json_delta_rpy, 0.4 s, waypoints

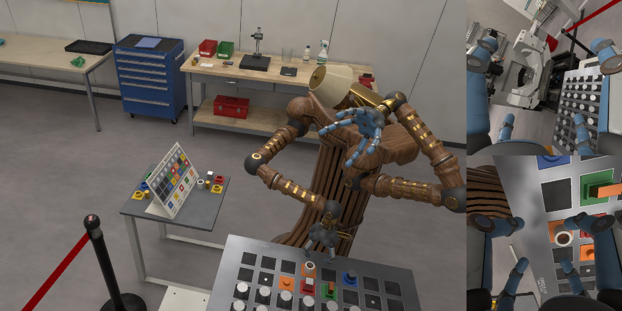R 309 349 1015, 0 -1 -100, 100 -6 0, 100, tips 0 -60 179, 59 0 179, 0 60 179, -60 0 179. L 336 339 1656, 95 16 -28, 10 -97 -22, 195, tips 0 110 179, 110 0 179, 0 -110 179, -110 0 179. Base. Camera 1164 1062 2346, -37 -71 -61, -90 44 3

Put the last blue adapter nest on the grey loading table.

{"right": {"position": {"x": -97.6, "y": 130.0, "z": -18.8}, "rotation": {"roll": 0.7, "pitch": 0.1, "yaw": 9.7}, "grip": 0.52, "thumb": {"thumb_x": 0.0, "thumb_y": 0.1, "thumb_z": 0.0}, "index": {"index_x": -0.2, "index_y": 0.0, "index_z": -0.2}, "middle": {"middle_x": 0.0, "middle_y": -0.3, "middle_z": -0.1}, "ring": {"ring_x": -0.8, "ring_y": 0.0, "ring_z": -0.2}}, "left": {"position": {"x": -0.3, "y": 0.1, "z": 0.1}, "rotation": {"roll": 0.0, "pitch": 0.0, "yaw": -0.1}}, "base": {"forward": -0.1, "left": 0.0, "turn_left": 0.0}}
